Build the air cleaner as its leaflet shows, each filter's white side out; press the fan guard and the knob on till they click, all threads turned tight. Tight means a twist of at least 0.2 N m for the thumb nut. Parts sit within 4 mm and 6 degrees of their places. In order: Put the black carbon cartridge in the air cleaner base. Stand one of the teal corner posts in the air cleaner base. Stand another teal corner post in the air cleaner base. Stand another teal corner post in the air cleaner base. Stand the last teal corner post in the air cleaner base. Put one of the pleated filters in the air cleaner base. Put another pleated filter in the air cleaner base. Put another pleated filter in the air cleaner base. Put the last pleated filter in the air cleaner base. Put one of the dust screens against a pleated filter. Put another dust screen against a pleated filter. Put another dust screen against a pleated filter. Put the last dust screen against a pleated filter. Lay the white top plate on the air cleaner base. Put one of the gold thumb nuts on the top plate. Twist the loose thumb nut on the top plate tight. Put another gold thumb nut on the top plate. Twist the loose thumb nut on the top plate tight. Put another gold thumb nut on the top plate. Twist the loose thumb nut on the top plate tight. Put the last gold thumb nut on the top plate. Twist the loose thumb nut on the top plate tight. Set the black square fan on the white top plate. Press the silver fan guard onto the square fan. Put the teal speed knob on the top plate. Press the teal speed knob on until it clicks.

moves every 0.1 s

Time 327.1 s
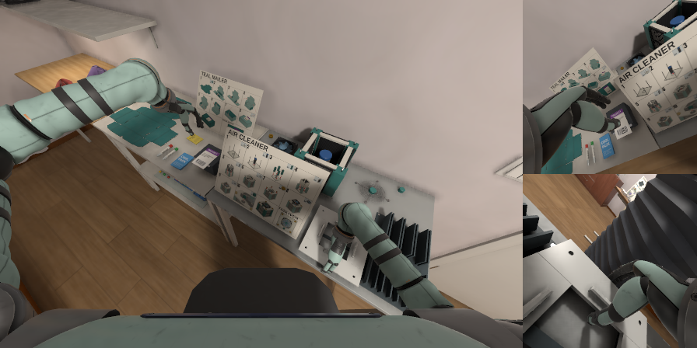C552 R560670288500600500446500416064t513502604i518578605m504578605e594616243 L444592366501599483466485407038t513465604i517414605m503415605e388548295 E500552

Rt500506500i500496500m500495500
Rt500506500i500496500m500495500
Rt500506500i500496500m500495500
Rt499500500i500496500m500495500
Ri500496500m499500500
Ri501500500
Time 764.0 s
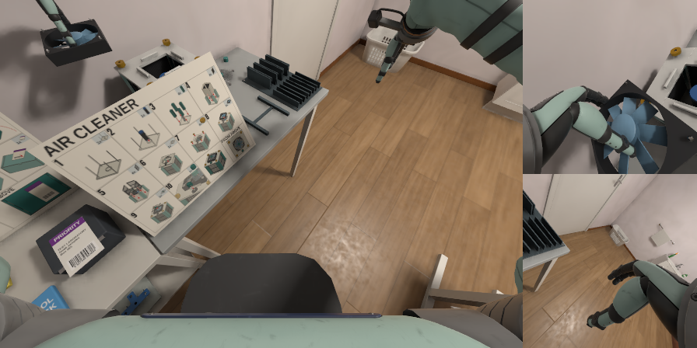C560 R580569370499600497554503584068t512498604i518580605m503580605e610537289 L383553379500600500555500416076t514507605i518417606m504418605e391537289 E500552

B503496502
B507488506
L503498501 B513480510
B518473513
B523465517
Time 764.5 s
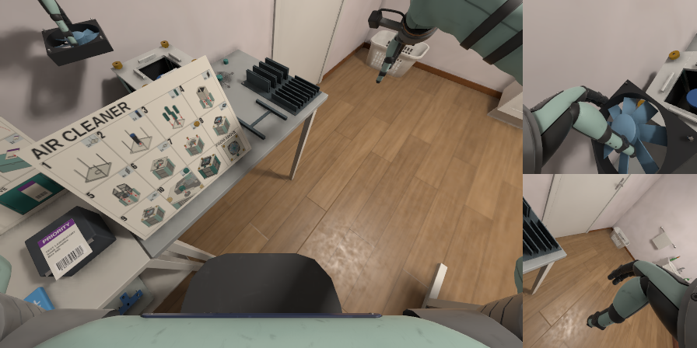C560 R580569370500600497554503584068t512498604i518580605m503580605e609537288 L384553379500600500555500416076t514507605i518417606m504418605e391537290 E500552

B527459520
B531454523
B533450525
B536446527
B537444527
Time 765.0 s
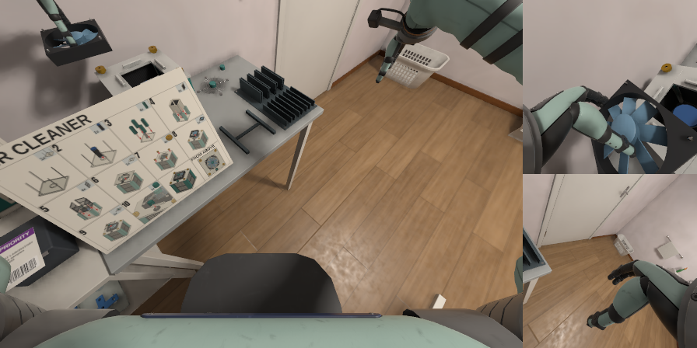C560 R580569370500600497554503584068t512498604i518580605m503580605e608537287 L383552379500600500555500416076t514507605i518417606m504418605e389537290 E500552

B538444527
B537445527
B536447527
B534450525
B531454522
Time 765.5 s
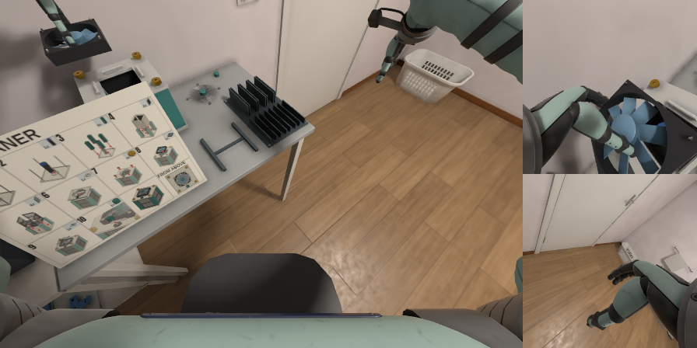C560 R580569370499600497554503584068t512498604i518580605m503580605e609537289 L383552379500600500555500416076t514507605i518417606m504418605e390537289 E500552

B527459520
B523465517
B518472514
B513480510
B507489506
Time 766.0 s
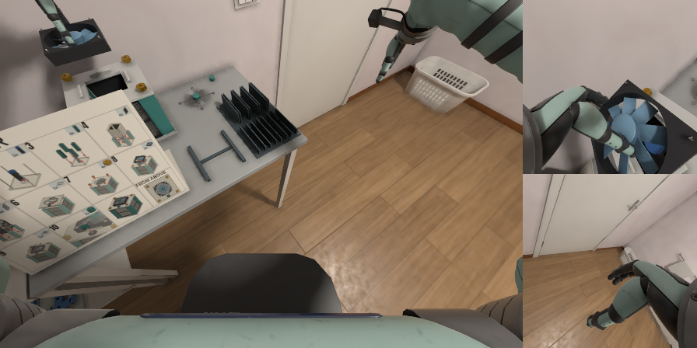C560 R579569369499600497554503584068t512498604i518580605m503580605e609537288 L383552378500600500555500416076t514507605i518417606m504418605e389537289 E500552

hold
hold
hold
hold
hold
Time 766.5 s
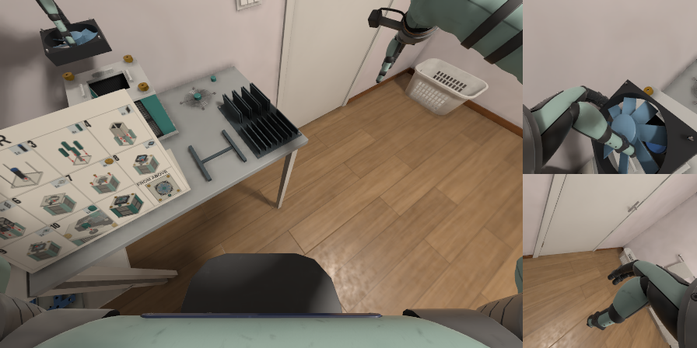C560 R580569370500600497554503584068t512498604i518580605m503580605e610537290 L383552379500600500555500416076t514507605i518417606m504418605e391537290 E500552

hold
hold
hold
hold
hold
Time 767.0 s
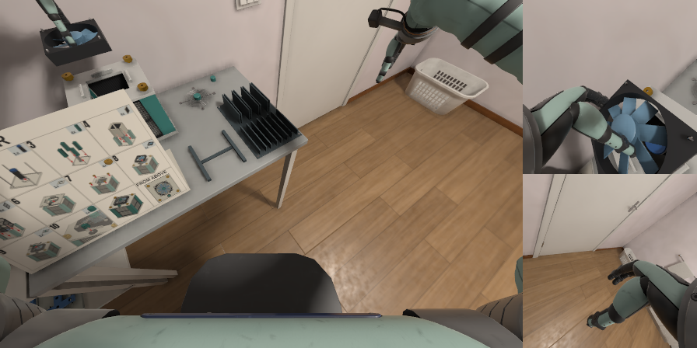C560 R580569370500600497554503584068t512498604i518580605m503580605e610537290 L383552379500600500555500416076t514507605i518417606m504418605e391537290 E500552

L500503499
L499511499
L496521498
L494529498
L495530498500499500500
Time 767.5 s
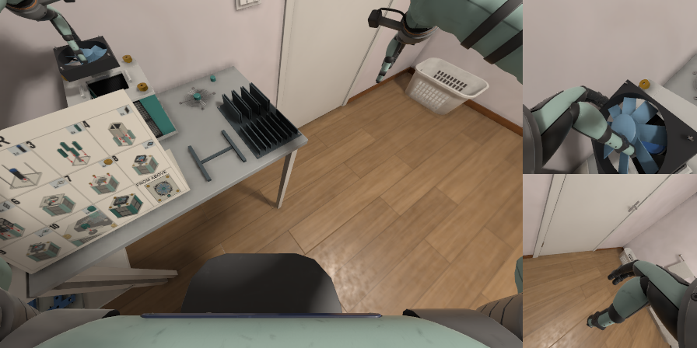C560 R580569370500600497554503584068t512498604i518580605m503580605e610537290 L381564379500600500555500417076t514507605i518417606m504418605e388542288 E500552

L497526498
L499516499
L500507499
hold
hold
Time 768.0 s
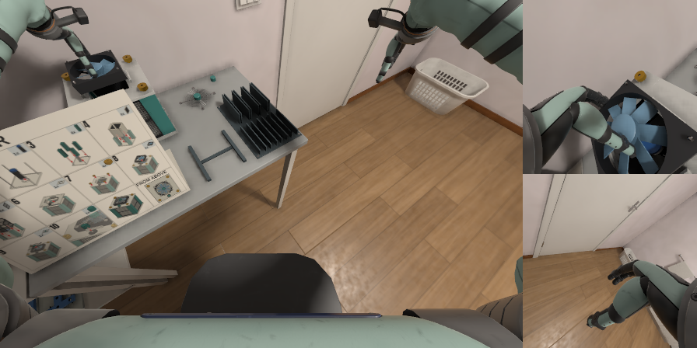C560 R580569370500600497554503584068t512498604i518580605m503580605e610537290 L380571379500600500556500417076t514507605i518417606m504418605e387546287 E500552

hold
hold
hold
L501498498
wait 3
L500499498499501499500
L500501498
L500503498500501499500
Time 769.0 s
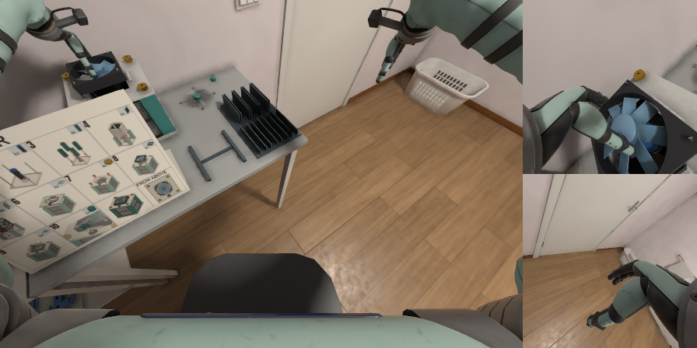C560 R580569370500600497554503584068t512498604i518580605m503580605e610537290 L380572379501600499555499416076t514507605i518417606m504418605e387546287 E500552

L501504498499502499500
L501503498
L501501498500501499500
hold
L500498499
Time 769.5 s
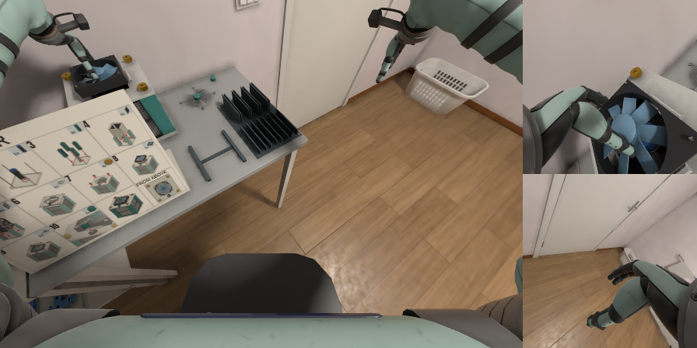C560 R580569370500600497554503584068t512498604i518580605m503580605e610537290 L380574379502600499553498415076t514507605i518417606m504418605e387547286 E500552

hold
L501498498
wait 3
L501499499
L501500499
L501502498
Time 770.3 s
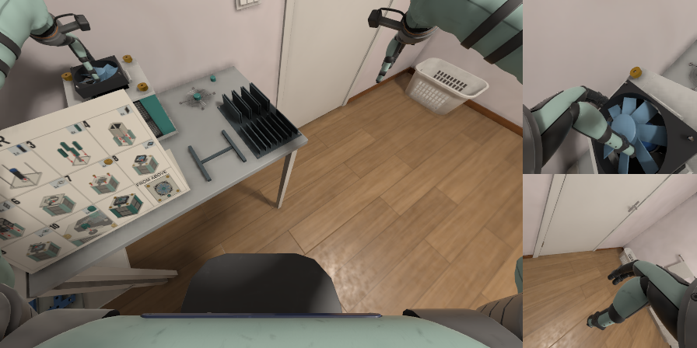C560 R580569370500600497554503584068t512498604i518580605m503580605e610537290 L380574379502600499553498415076t514507605i518417606m504418605e387547287 E500552

L501503498
L500503498
L501502499
L501501499
L501500498
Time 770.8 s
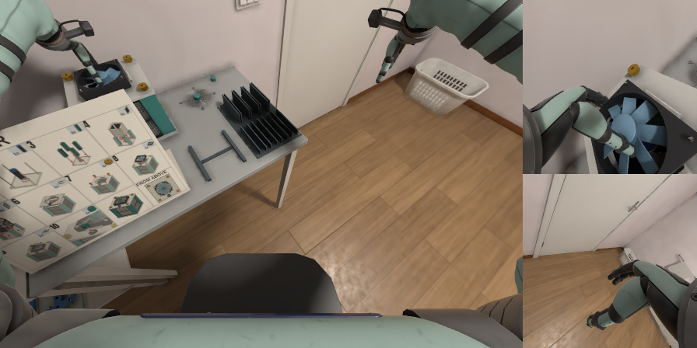C560 R580569370500600497554503584068t512498604i518580605m503580605e610537290 L380577379502600498553498415076t514507605i518417606m504418605e387548286 E500552

hold
hold
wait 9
L501499498
hold
L501500498
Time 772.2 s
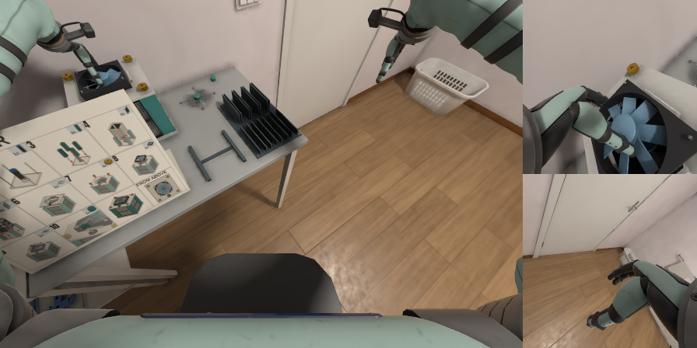C560 R580569370500600497554503584068t512498604i518580605m503580605e610537290 L380578379502600499553498415076t514506605i518417606m504418605e387549286 E500552

hold
L501499498
Lt501479503i500509502
hold
Li500510502
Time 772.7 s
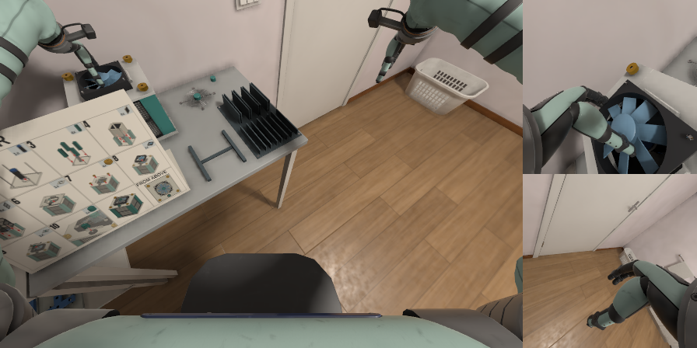C560 R580569370500600497554503584068t512498604i518580605m503580605e610537290 L380578379502600499553498415077t514506605i518415606m503417605e387549286 E500552

Lm500509500
Lt500480503
Lt499479503
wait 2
Lt501490502i500505501m500505500
Lt501500500i500501500m500501500
Lt500501500i500499500m500499500
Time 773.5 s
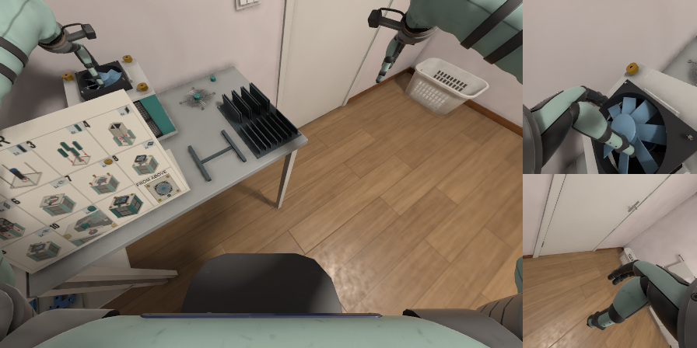C560 R580569370500600497554503584068t512498604i518580605m503580605e610537290 L380578379502600499553498415078t514507605i518415605m503417605e387549286 E500552

Lt500501500i500499500m500498501
Lt500502499i500498499m500498500
Lm500497500
hold
hold
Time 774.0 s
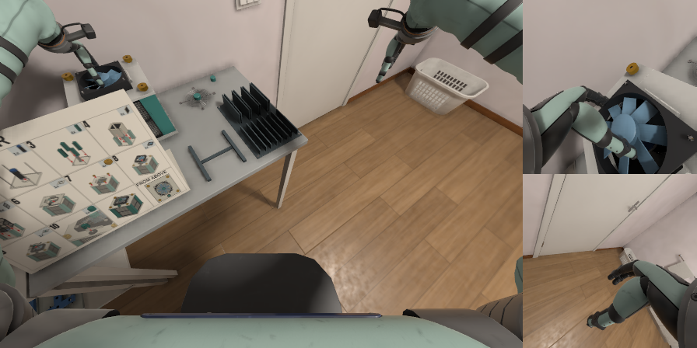C560 R580569370500600497554503584068t512498604i518580605m503580605e610537290 L380578379502600499553498415080t515509603i518413605m503413605e387549286 E500552

hold
hold
hold
hold
Li500498499
hold
hold
hold
hold
hold
hold
Li501498499
hold
hold
hold
hold
hold
Li500498499
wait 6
Li500498498
Li500498498
Li500497498
Li500497498
Li500497498
Li500497498
Li500496498
Li500496498
Li500496498
hold
Li501496498
hold
hold
Li500499499
Li500501500
hold
hold
hold
Li500499500
hold
hold
hold
L500495499
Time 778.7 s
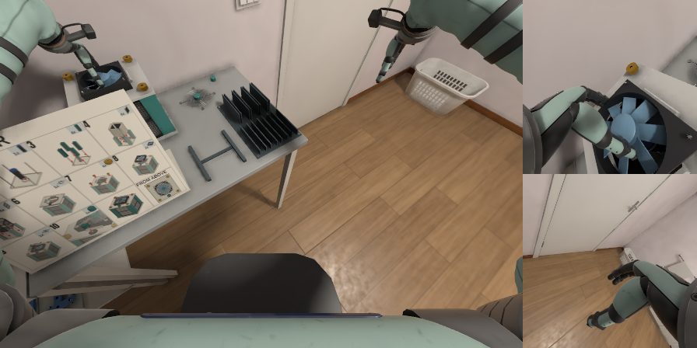C560 R580569370500600497554503584068t512498604i518580605m503580605e610537290 L380578379502600499553498415080t515510603i518412605m503413605e387549286 E500552

L500489499
L501479498t499500500m500497500
L501467498t499501500
L501460498i500499500m500498500
L501457498t499501500
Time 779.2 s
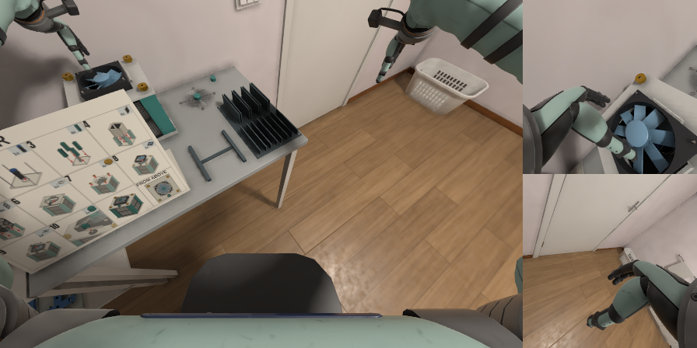C560 R580569370500600497554503584068t512498604i518580605m503580605e610537290 L380565379502600499553498415080t514511603i518411604m503410605e388543288 E500552

L502464498
L501476498
L501486498
hold
hold
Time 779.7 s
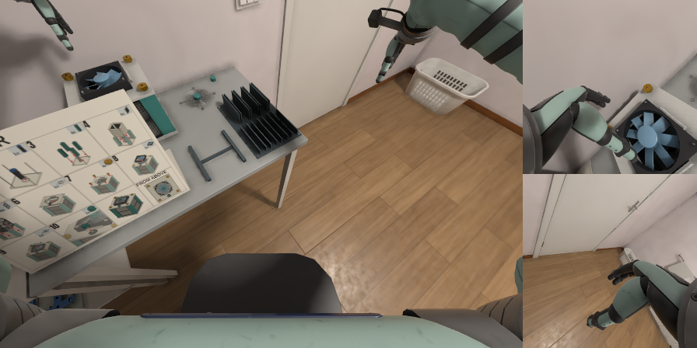C560 R580569370500600497554503584068t512498604i518580605m503580605e610537290 L381554378502600498553497415080t513511603i518412605m503410605e390538290 E500552

hold
hold
hold
B501499504
B502497512
B504495520
